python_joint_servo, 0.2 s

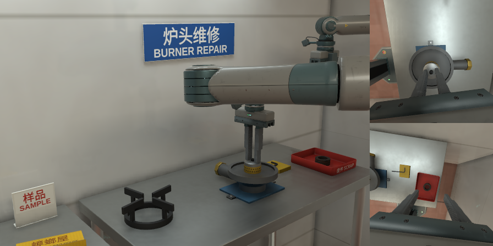R joints 112 48 -104 105 -75 89 -125, 586 -278 288, 0 0 -100, 0 -100 0, 84. L joints 87 36 -95 111 -95 85 -8, 556 150 119, 0 0 -100, 99 11 0, 25. Torso joints 719. Base. Camera -298 1096 559, 77 -59 -24, -61 -79 -2
right.servo_j([1.963, 0.835, -1.816, 1.827, -1.309, 1.548, -2.180])
right.gripper.move(0.084)
left.servo_j([1.520, 0.630, -1.653, 1.938, -1.651, 1.483, -0.146])
left.gripper.move(0.025)
torso.move(0.719)
base.move(0.000, 0.000, 0.000)

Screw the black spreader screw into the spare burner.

right.servo_j([1.960, 0.835, -1.818, 1.829, -1.313, 1.544, -2.179])
left.servo_j([1.503, 0.632, -1.638, 1.942, -1.667, 1.491, 0.520])
torso.move(0.721)
